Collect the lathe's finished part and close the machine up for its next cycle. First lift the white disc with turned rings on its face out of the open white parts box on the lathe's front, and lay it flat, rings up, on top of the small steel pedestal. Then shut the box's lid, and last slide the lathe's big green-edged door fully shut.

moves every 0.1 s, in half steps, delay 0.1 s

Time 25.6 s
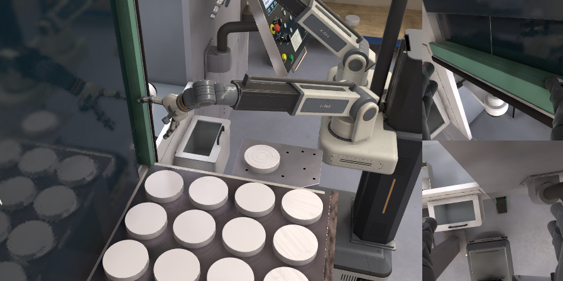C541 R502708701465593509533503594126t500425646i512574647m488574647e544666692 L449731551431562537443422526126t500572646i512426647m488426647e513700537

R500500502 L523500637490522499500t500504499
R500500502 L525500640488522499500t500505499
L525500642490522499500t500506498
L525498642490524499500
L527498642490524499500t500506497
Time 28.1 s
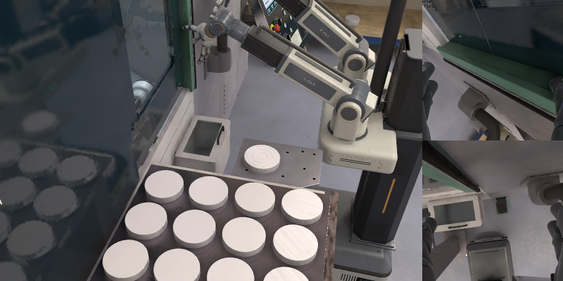C541 R502708701465593509533503594126t500425646i512574647m488574647e543666692 L477730668450567555453426548126t500575645i512426647m488426647e528699625

hold
R503498506
Lt500509496
L509498525
L509498509
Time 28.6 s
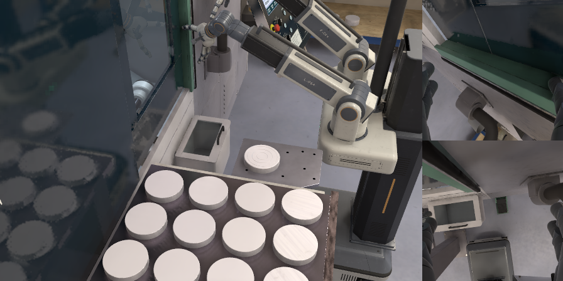C541 R502708701465593509533503594126t500425646i512574647m488574647e543666692 L477730668450566556453425547126t500575645i512426647m488426647e528699625

L511498491
L522494468492512503500
L532492449494514503500t500504498
R504498498 L545496438494514501500t500497502
R502498498 L559498440496516500500t500493504
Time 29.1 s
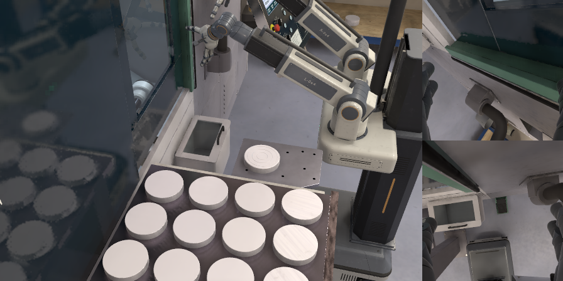C541 R502708702465593509533503594126t500425646i512574647m488574647e543666692 L483730660454568557457427553126t500583642i512426647m488426647e532699617

L560496446498514498500t500493503
R502496500 L553496457498512498500t500495502
L542498468498510500500
L533498477498508500500
L520498486
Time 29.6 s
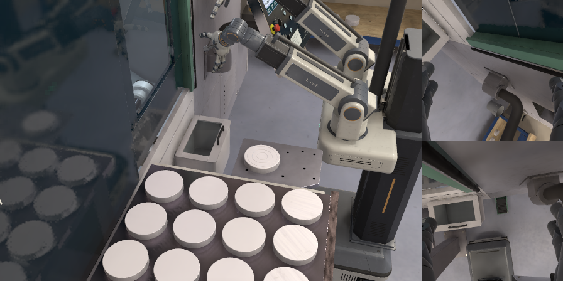C541 R502708702465593509533503594126t500425646i512574647m488574647e543666692 L495730650460569560463428558126t500575645i512426647m488426647e541699606

hold
hold
R502498498
hold
hold
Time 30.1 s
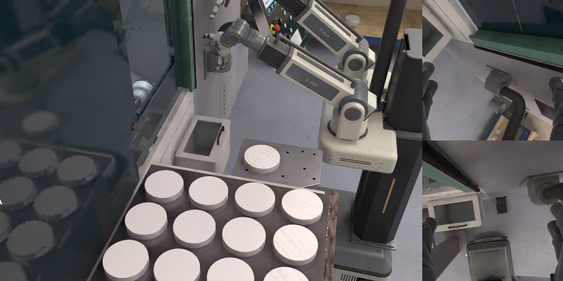C541 R502708702465593509533503594126t500425646i512574647m488574647e543666692 L496730649461570561463428559126t500575645i512426647m488426647e541699606

hold
hold
hold
hold
hold
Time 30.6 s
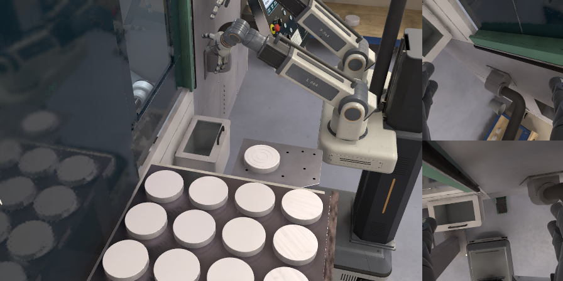C541 R502708702465593509533503594126t500425646i512574647m488574647e543666692 L496730649461570560463428559126t500575645i512426647m488426647e541699606

done
